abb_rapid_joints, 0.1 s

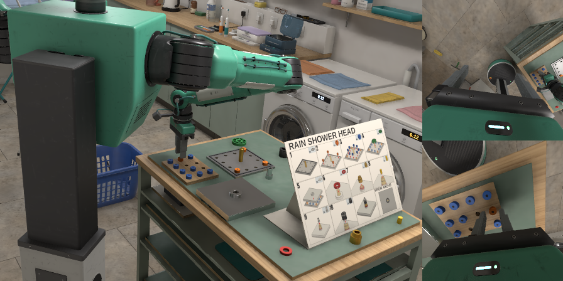R joints 76 32 -110 107 -111 68 -50, 483 -111 57, 1 0 -100, 74 67 0, 31. L joints 104 50 -92 95 -80 97 -134, 610 295 406, 0 0 -100, 0 -100 0, 110. Torso joints 851. Base. Camera -1071 -595 837, 89 22 -41, 27 -96 7
T_ROB_R: MoveAbsJ [76.4,31.9,-110.3,107.3,-111.1,68.0,-50.2], vmax, fine, tool0;
T_ROB_R: g_MoveTo 30.7;
T_ROB_L: MoveAbsJ [103.9,50.0,-92.4,95.4,-80.4,97.2,-134.1], vmax, fine, tool0;
T_ROB_L: g_MoveTo 110.0;
Set_torso [851.1];
Set_base [0.0,0.0,0.0];

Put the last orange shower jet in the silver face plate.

T_ROB_R: MoveAbsJ [76.1,31.8,-110.4,107.0,-111.4,67.7,-50.3], vmax, fine, tool0;
